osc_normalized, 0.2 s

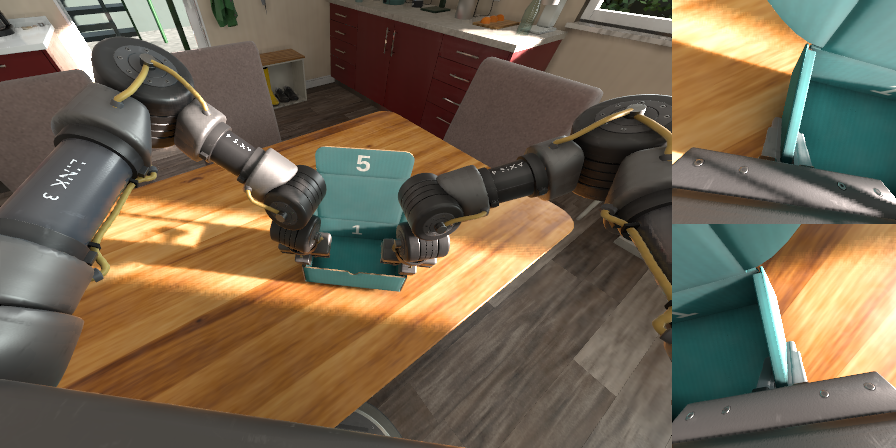R 496 -109 798, 38 0 -92, 0 -100 0, 9. L 498 116 799, 39 0 -92, 0 -100 0, 9. Base. Camera 129 9 1342, 66 8 -75, 11 -99 0

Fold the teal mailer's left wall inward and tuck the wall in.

[0.000, 0.000, 0.000, 0.000, 0.000, 0.000, 1.00, 0.000, 0.000, 0.000, 0.000, 0.000, 0.000, 1.00, 0.000, 0.000, 0.205]
